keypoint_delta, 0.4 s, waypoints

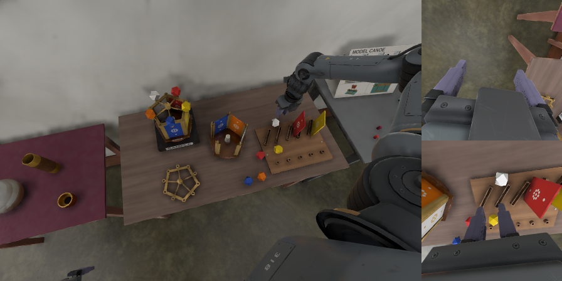R 338 757 476, 0 100 0, 96 0 29, 26. L -414 761 -203, 0 100 0, -15 0 99, 94. Base. Camera 956, 0 92 40, 100 0 0

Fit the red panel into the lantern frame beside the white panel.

R641524513498501516501501480 L500500500 B500500500
